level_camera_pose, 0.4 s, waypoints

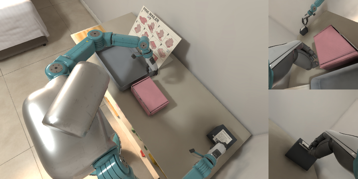R 585 877 101, 58 72 39, 59 -70 40, 0, tips 16 38 124, 22 52 126, 4 53 125. L 180 827 548, 0 100 0, -74 0 67, 12, tips 15 -33 124, 21 -60 126, 4 -60 125. Base. Camera 1767, 8 89 45, 100 -9 0
R646719275558572539559430540000t500500500i500500500m500500500 L545707387500600500426500567012t500500500i500500500m500500500 B500500500

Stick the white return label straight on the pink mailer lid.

R644704275558572539559430540000t501511496i498488495m500496498 L545708388499600499426500567012i500500499 B500501500
